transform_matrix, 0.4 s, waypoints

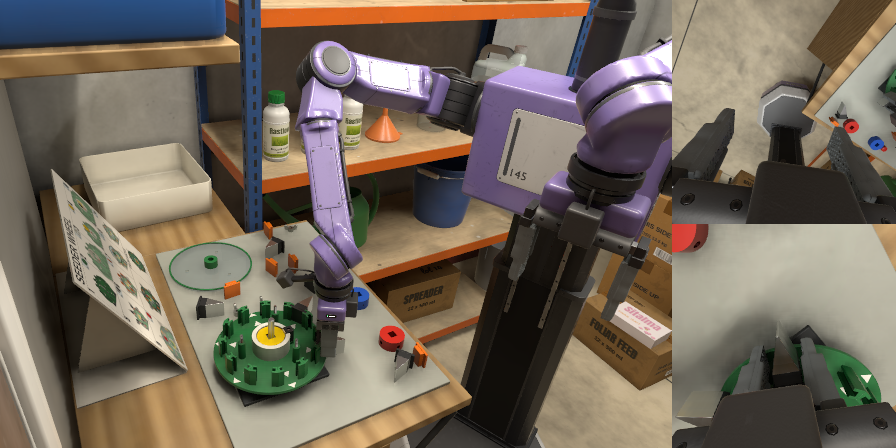R 475 -228 69, 0 0 -100, 81 58 0, 34. L 525 124 422, 0 0 -100, 0 -100 0, 94. Base. Camera 1067 184 770, -70 -49 -52, -61 79 7
right matrix: -0.583 0.813 0.000 0.475 0.813 0.583 0.001 -0.228 0.000 0.001 -1.000 0.069; gripper: 0.034
left matrix: 1.000 0.000 0.000 0.525 0.000 -1.000 0.000 0.124 0.000 0.000 -1.000 0.422; gripper: 0.094
base: 0.000 0.000 0.000

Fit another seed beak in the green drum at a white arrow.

right matrix: -0.583 0.813 0.000 0.476 0.813 0.583 0.001 -0.228 0.001 0.000 -1.000 0.074; gripper: 0.039
